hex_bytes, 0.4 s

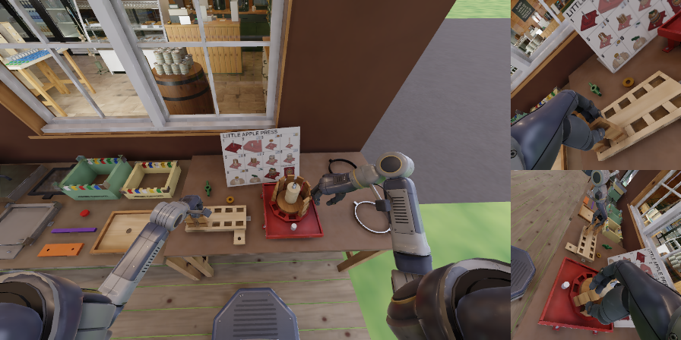R 241 529 305, 0 100 2, -97 0 23, 21, tips 15 29 124, 23 65 125, 7 65 125, -10 40 66, -22 39 59. L -242 667 331, 0 100 -1, 3 -1 -100, 5, tips 15 -36 124, 24 -56 125, 6 -55 125, -10 -40 63, -21 -39 57. Base. Camera 800, 0 76 65, 100 0 0

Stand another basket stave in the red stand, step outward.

800800800800800800C7980080080080080080080080080080080080080080080080180077F800800800FFF8008008008008008007FC8137F98018027DA8087F97E0800800800
